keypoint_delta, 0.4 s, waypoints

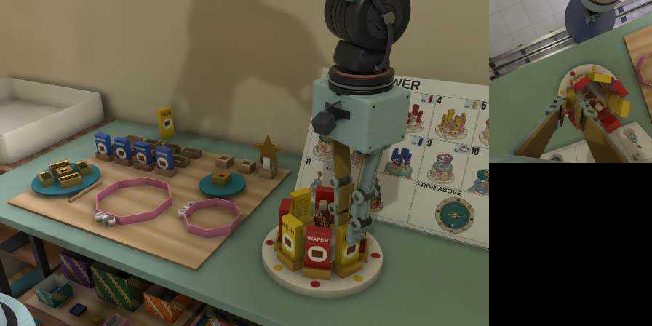R 157 443 635, 0 100 0, -51 0 86, 17. Camera 551, -2 45 89, 100 4 0

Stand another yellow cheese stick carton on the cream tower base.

R500502500508500487492500513
